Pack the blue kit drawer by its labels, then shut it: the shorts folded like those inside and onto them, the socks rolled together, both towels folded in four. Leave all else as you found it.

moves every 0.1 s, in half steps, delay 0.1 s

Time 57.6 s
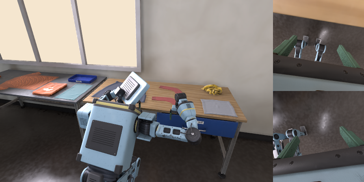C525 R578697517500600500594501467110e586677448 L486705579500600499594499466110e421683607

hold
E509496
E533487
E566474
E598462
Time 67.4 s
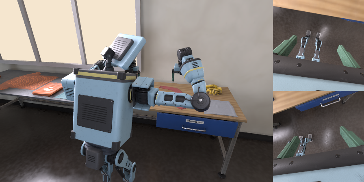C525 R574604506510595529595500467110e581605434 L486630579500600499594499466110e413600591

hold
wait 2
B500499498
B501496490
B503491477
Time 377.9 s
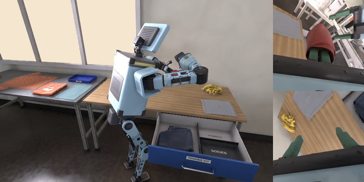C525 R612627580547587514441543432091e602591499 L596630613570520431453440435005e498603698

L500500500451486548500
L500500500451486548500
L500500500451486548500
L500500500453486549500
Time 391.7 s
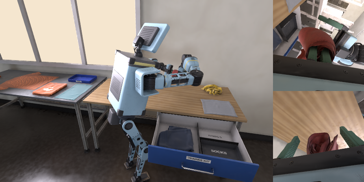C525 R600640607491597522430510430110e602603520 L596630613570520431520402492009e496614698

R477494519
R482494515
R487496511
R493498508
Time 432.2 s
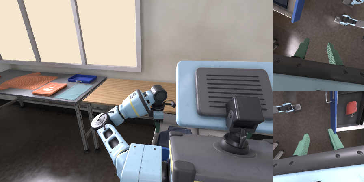C525 R634639406500600500516500599051e691617367 L525638421500600500497500400049e458617400

B498459526
B498460526
B498460526
B498460526
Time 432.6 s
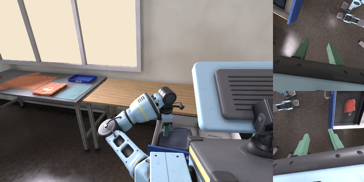C525 R642639408500600500508500600051e701617372 L533638415500600500504500400049e466617391

B498460526
B498460526
B498460525
B498461525
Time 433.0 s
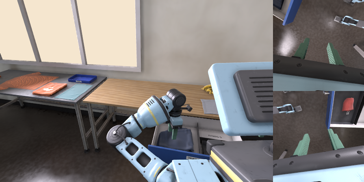C525 R653639411500600500499500600051e716617382 L544638408500600500513500401049e481616377

B498462525
B498462525
B498462524
B498462524
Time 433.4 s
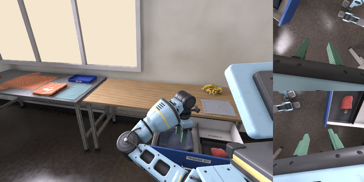C525 R661639414500600500493500600051e724617389 L551638404500600500520500402049e490616369

B498463524
B498464523
B498465523
B498465523
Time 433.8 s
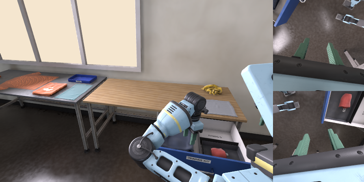C525 R669639418500600500485500599051e734617397 L561638400500600500527500404049e502616361

B498465522
B498466521
B499467521
B499468521
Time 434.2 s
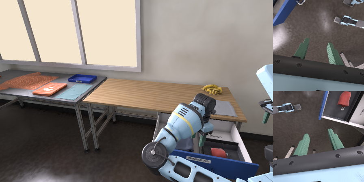C525 R677639423500600500478500598051e744617408 L571638397500600500534500406049e516616352

B498469520
B498470520
B498471519
B498471518
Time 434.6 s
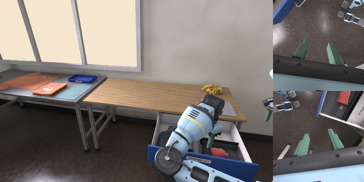C525 R682639427500600500473500596051e750617415 L578638394500600500539500408049e525617348

B498472518
B499473518
B499474517
B498476515
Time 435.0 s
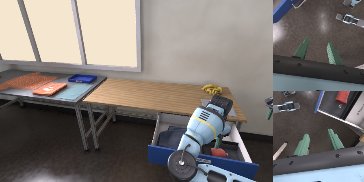C525 R688639431500600500467500594051e757617424 L586638393500600500545500411049e537616342

B498477515
B499477515
B499478514
B499480513
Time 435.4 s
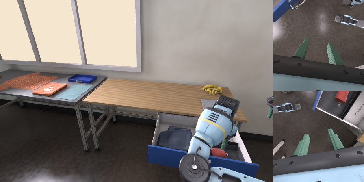C525 R693639435500600500462500593051e762617431 L592638392500600500549500413049e546616339

B499481512
B499482512
B499483511
B499484510
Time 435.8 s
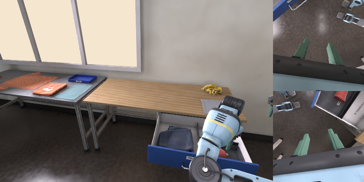C525 R696639437500600500459500591051e764617435 L596638391500600500552500414049e551616337

B499485509
B499487508
B499488508
B499489507
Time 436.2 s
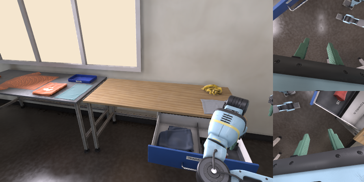C525 R699639440500600500457500590051e767617441 L601638391500600500554500416049e558616335

B499491506
B499492505
B500493505
B500494504
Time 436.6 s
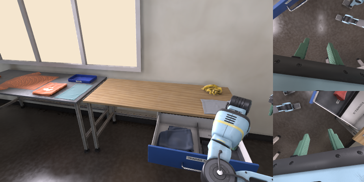C525 R700639441500600500455500589051e769617443 L603638391500600500555500417049e560616335

B500496503
B499497502
hold
B500499500
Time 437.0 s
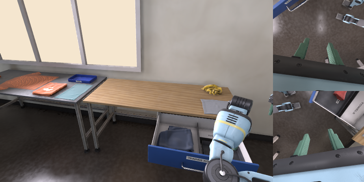C525 R701639442500600500455500589051e769617444 L604638390500600500556500417049e562616334

B501499501
B501497502
B501495502
B501493503
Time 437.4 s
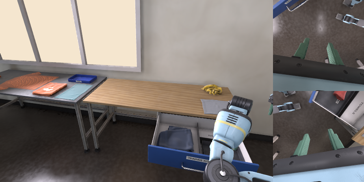C525 R701639443500600500454500589051e770617446 L604638391500600500556500417049e563616334

B502492504
B503490505
B503489505
B503487506
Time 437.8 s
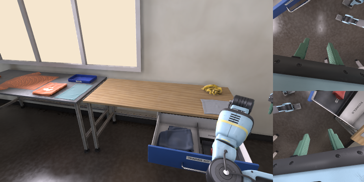C525 R702639445500600500453500588051e771617448 L606638392500600500557500418049e565616335

B504485507
B504484509
B504482509
B505480510
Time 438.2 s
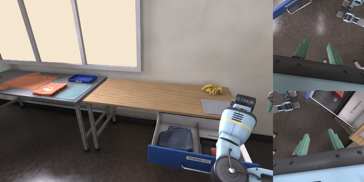C525 R705639451500600500451500587051e774617456 L610638395500600500560500420049e571616337

B506479510
B506478511
B506476512
B506475513
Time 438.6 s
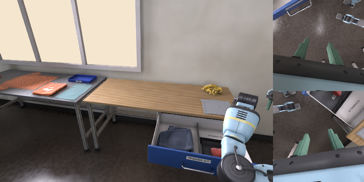C525 R708639458500600500448500585051e776617466 L616638399500600500562500422049e578616339

B506474513
B507472513
B508471514
B508470515
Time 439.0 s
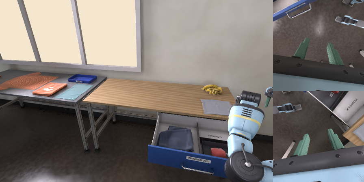C525 R711639467500600500444500583051e780617477 L622638404500600500566500425049e587616343

B508469516
B508468516
B509466517
B509465517
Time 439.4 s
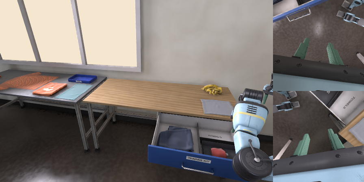C525 R715639476500600500441500580051e782617487 L628638409500600500569500427049e595616346

B509465517
B509465518
B510464518
B510462519
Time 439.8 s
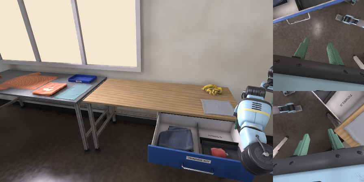C525 R718639489500600500436500577051e785617507 L636638417500600500573500432049e608616353

B510462519
B510462519
B510461519
B510460520
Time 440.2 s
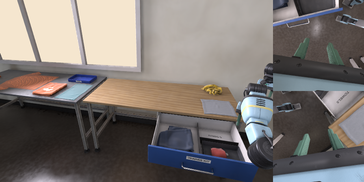C525 R721639502500600500431500573051e787617524 L643638425500600500577500436049e619616359

B510460520
B511461519
B511461519
B510460520
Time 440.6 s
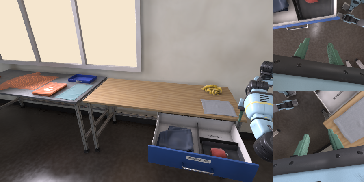C525 R724639516500600500427500568051e788617541 L650638434500600500581500441049e630616367

B510460520
B510460520
B511460520
B511461520
